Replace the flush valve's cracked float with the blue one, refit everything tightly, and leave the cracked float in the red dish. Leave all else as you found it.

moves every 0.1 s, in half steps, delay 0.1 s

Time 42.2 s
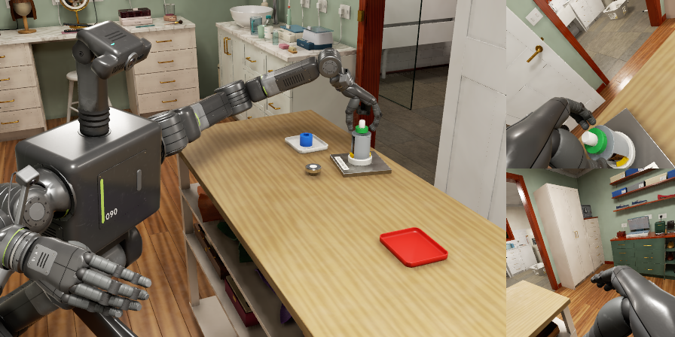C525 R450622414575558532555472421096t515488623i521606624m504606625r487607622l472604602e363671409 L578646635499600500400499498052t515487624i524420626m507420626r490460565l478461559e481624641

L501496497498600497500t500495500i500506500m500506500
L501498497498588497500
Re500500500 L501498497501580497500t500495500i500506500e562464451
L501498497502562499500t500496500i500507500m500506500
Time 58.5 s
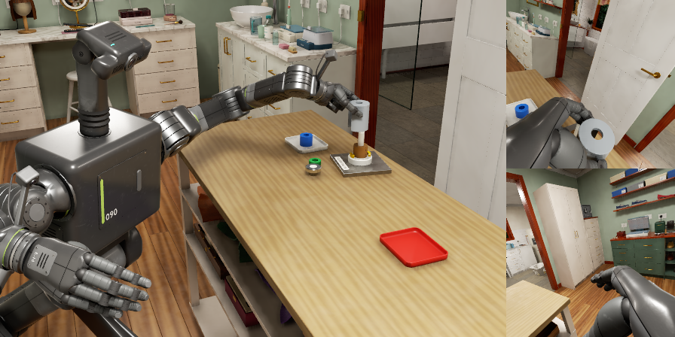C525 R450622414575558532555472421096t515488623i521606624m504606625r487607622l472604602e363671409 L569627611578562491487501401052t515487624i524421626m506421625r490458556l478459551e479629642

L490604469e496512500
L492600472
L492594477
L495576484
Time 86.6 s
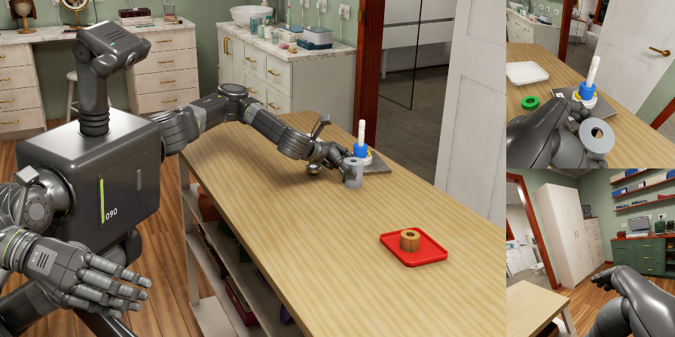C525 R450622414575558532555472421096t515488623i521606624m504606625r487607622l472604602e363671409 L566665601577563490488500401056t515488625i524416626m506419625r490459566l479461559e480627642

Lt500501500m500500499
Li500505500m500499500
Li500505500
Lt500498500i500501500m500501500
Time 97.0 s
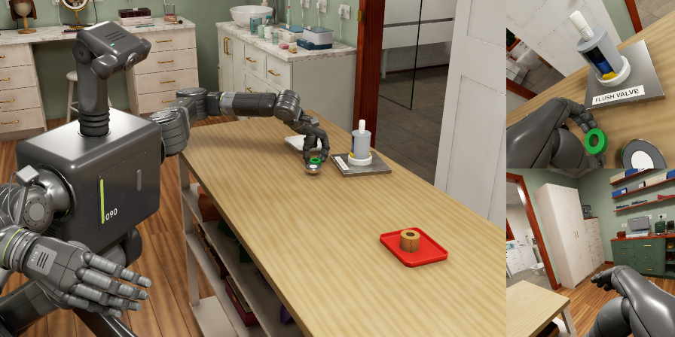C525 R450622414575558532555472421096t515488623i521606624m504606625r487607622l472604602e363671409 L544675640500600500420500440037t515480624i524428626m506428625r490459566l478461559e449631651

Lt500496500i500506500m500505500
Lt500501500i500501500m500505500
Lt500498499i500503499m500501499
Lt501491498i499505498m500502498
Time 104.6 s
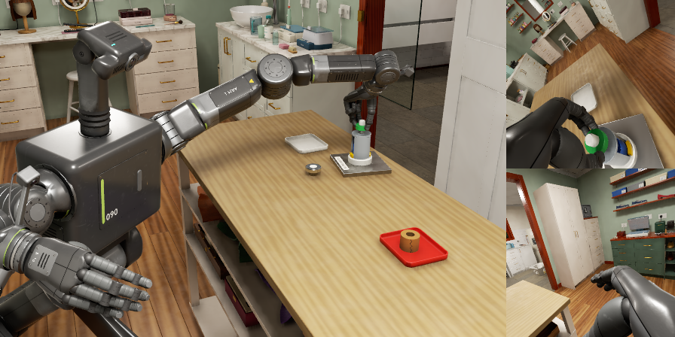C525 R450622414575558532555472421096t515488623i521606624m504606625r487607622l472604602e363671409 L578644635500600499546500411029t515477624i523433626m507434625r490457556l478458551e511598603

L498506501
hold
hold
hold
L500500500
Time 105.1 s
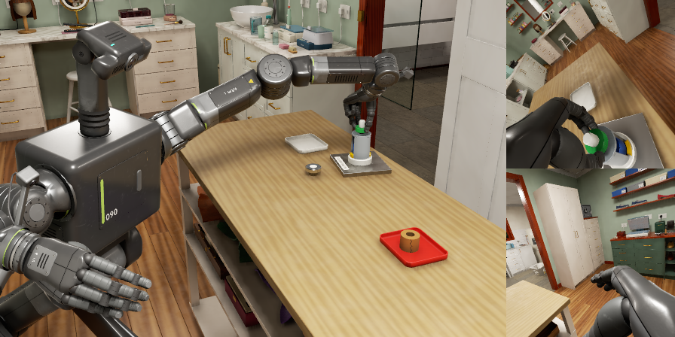C525 R450622414575558532555472421096t515488623i521606624m504606625r487607622l472604602e363671409 L577646635500600500546500411029t515477624i523433626m507434625r490457556l478458551e511598603

L502498499500504500500
L502498499500528500500
L500498500500556500500
L500498500500572500500
L500498500500588500500
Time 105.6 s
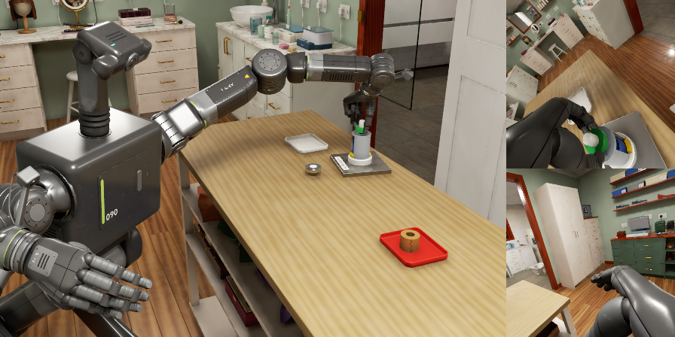C525 R450622414575558532555472421096t515488623i521606624m504606625r487607622l472604602e363671409 L577646635500600500535500406029t515477624i523433626m507434625r490457556l478458551e506594610

L500498500499602498500t501482495
L499500498497610499500
L499500498497610499500e433608597
L498498497500606500500e457662574
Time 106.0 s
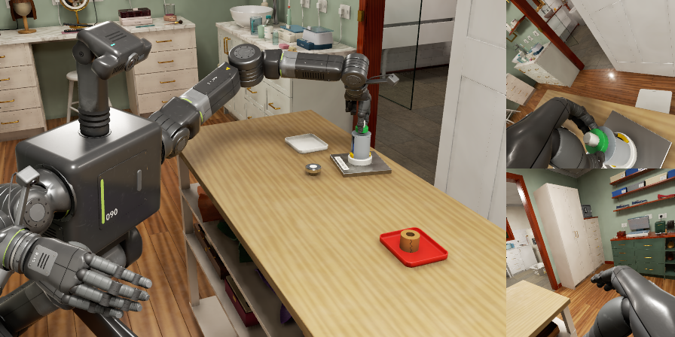C525 R450622414575558532555472421096t515488623i521606624m504606625r487607622l472604602e363671409 L578646635500600499460499408029t516477624i523433626m507434625r490457556l478458551e490597630

L500498496500600500500
L500498496500598500500e500640504
L498498497500604500500
L496498498500602500500
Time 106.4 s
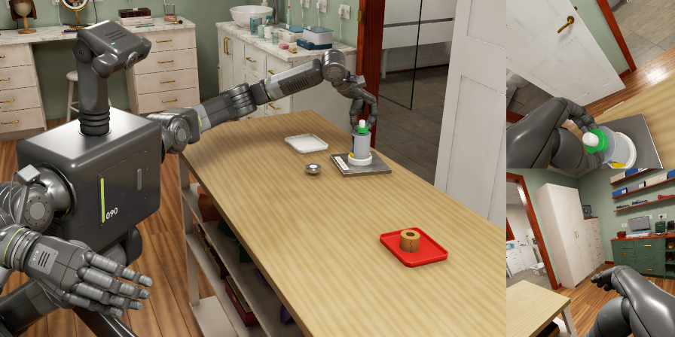C525 R450622414575558532555472421096t515488623i521606624m504606625r487607622l472604602e363671409 L578646635500600500412500452029t515477624i523433626m507433625r490457556l478458551e485629639

L496498498498586501500
L496498498498568501500
L496500498498560501500
L494500499499558503500t502489498i500507498m500504499e493404507
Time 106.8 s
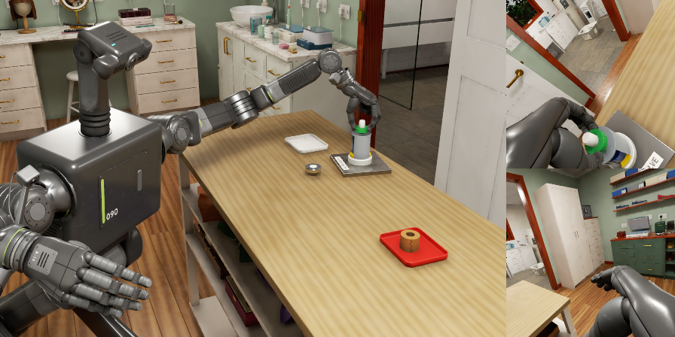C525 R450622414575558532555472421096t515488623i521606624m504606625r487607622l472604602e363671409 L578646635500600500401500517029t514477624i523433626m507433625r490457556l478458551e485631638

L494498502498552504500t501498500i500501500m500501500
L496498500499548503500t501501500i500499500m500499500
L496498500498546501500t500502500i499499500m500499500
L496498500498546501500t500503500i499499500m500499500
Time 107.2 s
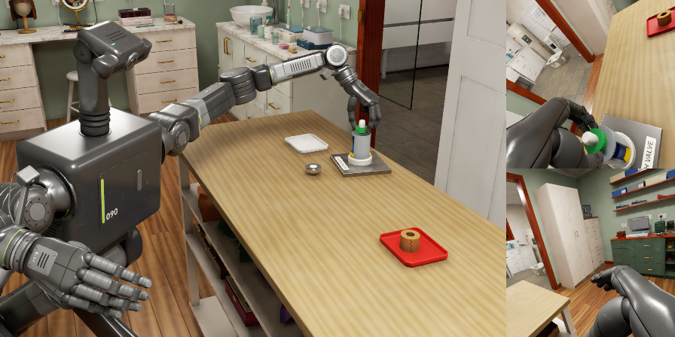C525 R450622414575558532555472421096t515488623i521606624m504606625r487607622l472604602e363671409 L578646635500600500416500554030t513477624i524431626m506432626r490457556l478458551e486612637

L499498498498536501500t500503500i499498500m500498500
L500498496498520501500t501507500i500492499m500492499r500501502l500501502
L496498498499494503500t501508500i500488499m500488499r500501504l500501503
L497496499501468502500t501505500i501492499r500503505l501502506e460526535
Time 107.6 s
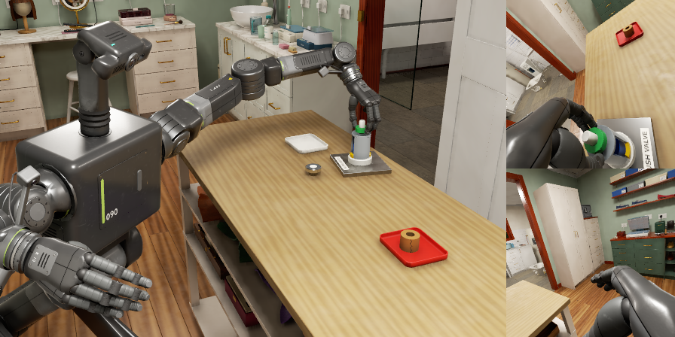C525 R450622414575558532555472421096t515488623i521606624m504606625r487607622l472604602e363671409 L578646635500600500435500576038t514481624i523427626m506428625r490458556l478458551e493606630

L497496499500452500500m500496500r500501506l500501503
L499496498499448498500i501501500m500501500l501502504e464572540
L501498497500444500500i500501500r500500504l501501503
L502498496503432501500r500500502l501501503
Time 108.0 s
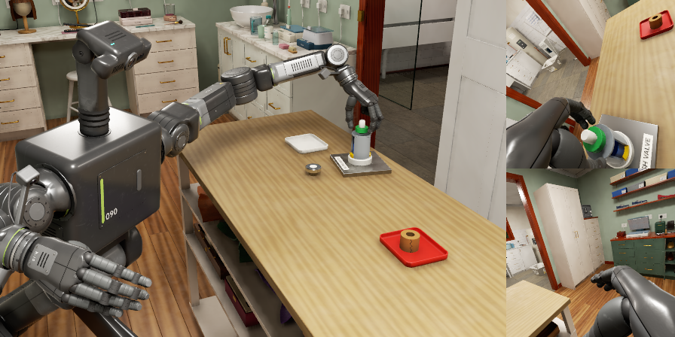C525 R450622414575558532555472421096t515488623i521606624m504606625r487607622l472604602e363671409 L577646635499600499416500555052t514486624i524419625m506419625r490460563l478460556e486615638

L501494497503424501500r500500502e495574503
L500494500502416499500l500500501
L498498501501402502500
L500498500501390502500
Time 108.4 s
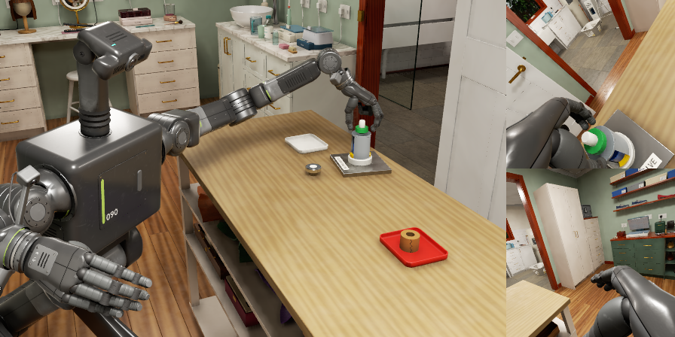C525 R450622414575558532555472421096t515488623i521606624m504606625r487607622l472604602e363671409 L578646635500600500400500505051t515486624i524420625m506420625r490460565l479461559e484631639

L499498498503388501500
L499496498502388499500
L500496500500386500500
L498496501500384500500
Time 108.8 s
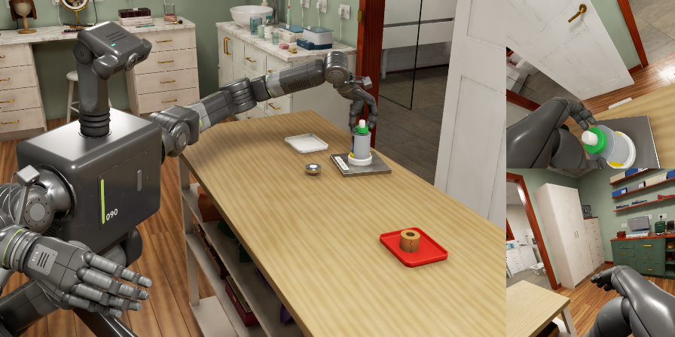C525 R450622414575558532555472421096t515488623i521606624m504606625r487607622l472604602e363671409 L577646635499600500426499433051t515486624i524420625m506420625r490460566l479461559e485618638

L499496498500384500500
L501498497502390499500t500496500i500504500m500503500
L502498496502406499500t500495500i500505500m500504500
L501498497500422500500m500504500
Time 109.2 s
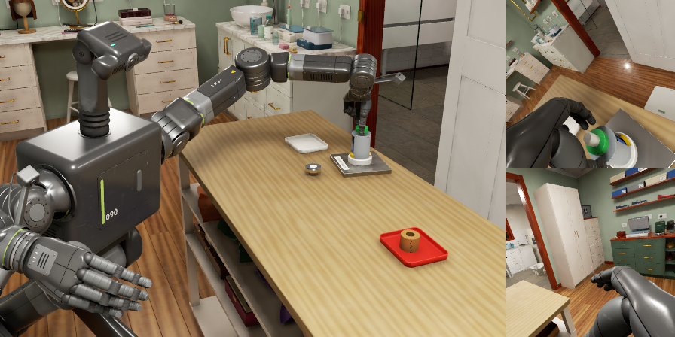C525 R450622414575558532555472421096t515488623i521606624m504606625r487607622l472604602e363671409 L577646635499600500500500400050t515485624i524421625m506421625r490460566l479461559e499597620

L499498498500432500500t500496500i500505500m500504500
L497498499500458500500t500496500i500504500m500504500
L498498501500484500500i500504500m500504500
Lt500497500i500504500m500504500
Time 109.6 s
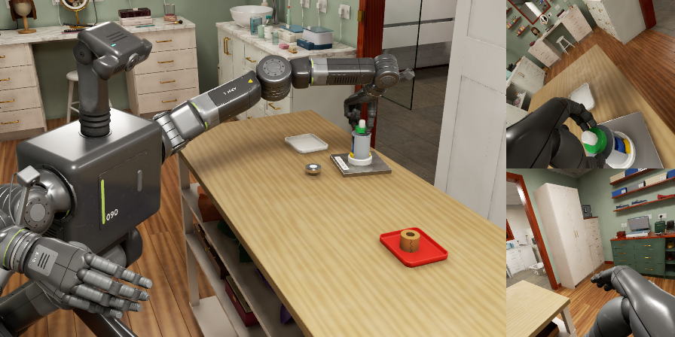C525 R450622414575558532555472421096t515488623i521606624m504606625r487607622l472604602e363671409 L578646634500600500545500411039t515480624i524427625m506426625r490460566l479461559e511600604

L497496502500506500500t500497500i500504500m500504500
L498496501500530500500t500496500i500505500m500504500
L498496501500556500500t500501500i500499500m500504500
L496498500500570500500t500497500i500501500m500501500
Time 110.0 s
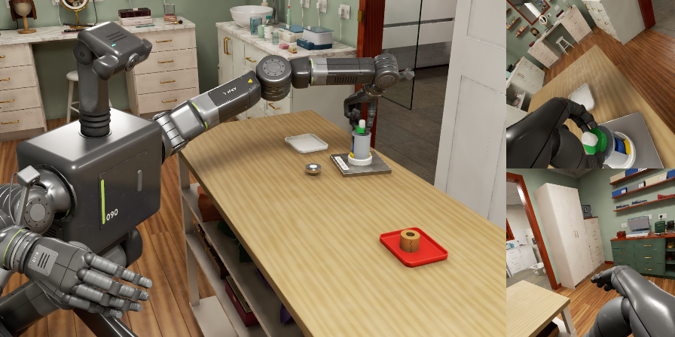C525 R450622414575558532555472421096t515488623i521606624m504606625r487607622l472604602e363671409 L578646635499600500543500410033t515478624i524430625m506430625r490460566l479461559e509598607

L496498500499586498500t500490498i499504499m500503499r500500498l500500498
L498498501499602498500t500482496i499508498m500505498r500500497l501500497
L498498501500612500500t499482496m500506498
L497498499500614500500t499482495i499508498m500507498r500500497l501499497e434610587
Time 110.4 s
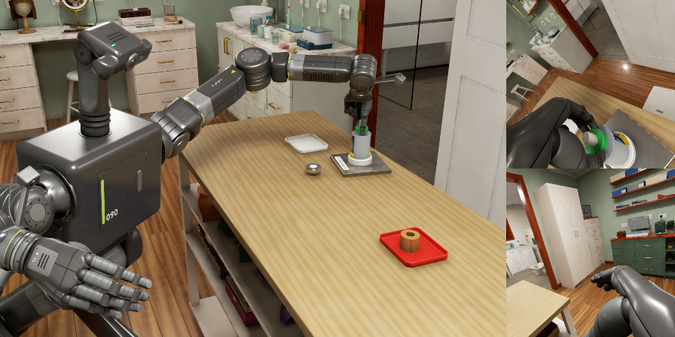C525 R450622414575558532555472421096t515488623i521606624m504606625r487607622l472604602e363671409 L578646635500600499479499402030t517477624i523432625m506432625r490460564l479461558e494599626

L497498499499614498500r500500497
L498498501499610498500i499509498l500500498
L500498500500612500500t498484496m500508497r500500497l500500498e492616505
L498498501500610500500l500500498
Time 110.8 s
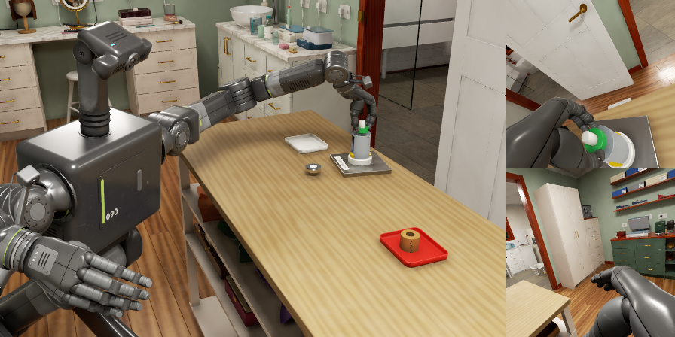C525 R450622414575558532555472421096t515488623i521606624m504606625r487607622l472604602e363671409 L578646635500600499414499448029t517476624i524431625m506431625r490460561l479460555e485625639

L498498501502600499500
L497498499502586499500r500499498l500499498
L497498499500576500500
L498498501498570501500t500491498i499504499m500504499r500500499
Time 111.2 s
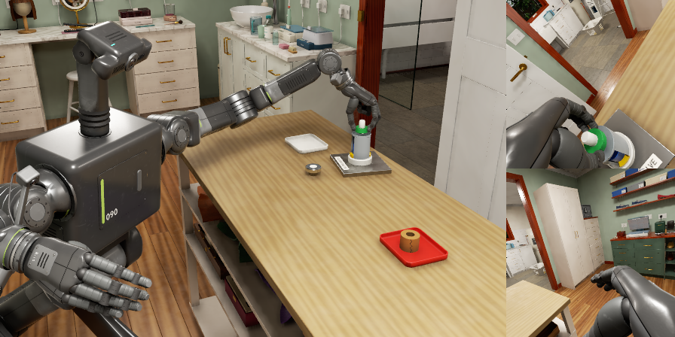C525 R450622414575558532555472421096t515488623i521606624m504606625r487607622l472604602e363671409 L578646634500600500402500518029t515476624i524432625m506432625r490460558l479460553e485631639

L497498502500562500500t501499500i500501500m500501500r500501501l500501501e509404492
L497496502500556500500t501501500i500499500m500499500
L499498498500556500500t500502500i500499500
L501498497500548500500t500503500i500499500m500499500
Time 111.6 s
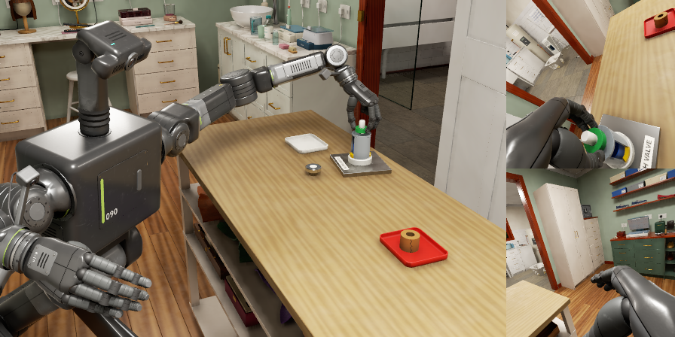C525 R450622414575558532555472421096t515488623i521606624m504606625r487607622l472604602e363671409 L577646635499600499420500560032t516476624i524430626m506430625r491460558l478460552e487613637

L500498496500528500500t500503500i500499500m500498500
L499498498500502500500t499508500i500492500m500492500r500500502l501500502
L496500500501472502500t499508500m500491500r500500503l501500503
L496500500501452502500t499506500r500501503l501501503e452550547
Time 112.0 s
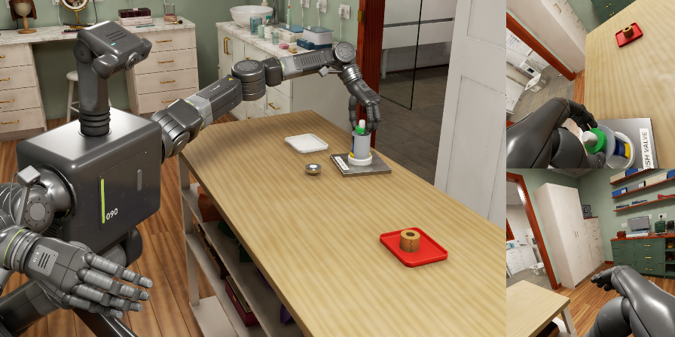C525 R450622414575558532555472421096t515488623i521606624m504606625r487607622l472604602e363671409 L578646635500600499434500575039t516480624i524427626m506427625r491460559l478460553e493607631

L498498497502446499500r500500502l500501503
L501496497502442499500r500500502
L502496496502432499500r500500502l500500502
L503496498502424499500l500500502
